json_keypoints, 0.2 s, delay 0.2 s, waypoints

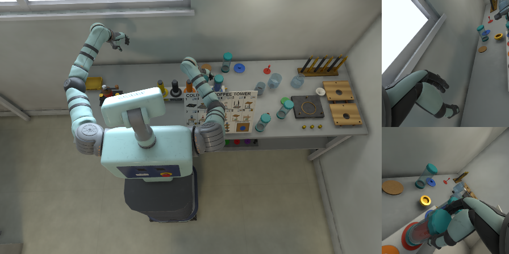R 543 -251 178, 0 0 -100, 21 -98 0, 60, tips 15 4 105, 18 76 106, 4 77 105. L 651 195 359, 0 0 -100, -83 56 0, 40, tips 13 -13 105, 18 -66 105, 4 -65 105. Base. Camera -308 -159 1419, 40 0 -92, -3 -100 -1
{"right": {"points": [542.7, -251.3, 297.9, 534.2, -212.4, 177.8, 551.1, -290.5, 177.9], "thumb": [15.0, 4.1, 104.8], "index": [18.5, 76.4, 105.7], "middle": [3.8, 76.5, 105.0]}, "left": {"points": [650.6, 194.7, 479.2, 625.9, 211.5, 359.2, 675.7, 178.0, 359.2], "thumb": [12.7, -12.8, 104.5], "index": [18.0, -65.7, 105.0], "middle": [3.7, -65.2, 105.1]}, "base": [0.0, 0.0, 0.000]}

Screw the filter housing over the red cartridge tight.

{"right": {"points": [543.4, -251.7, 298.1, 534.4, -211.1, 178.0, 552.4, -292.7, 178.2], "thumb": [15.2, 1.8, 104.8], "index": [18.4, 76.8, 105.7], "middle": [3.8, 79.0, 105.0]}, "left": {"points": [651.5, 194.7, 478.8, 626.5, 211.0, 358.7, 676.5, 177.5, 358.8], "thumb": [12.8, -12.6, 104.6], "index": [18.1, -65.6, 105.9], "middle": [3.7, -65.3, 105.1]}, "base": [-0.1, -0.2, 0.000]}
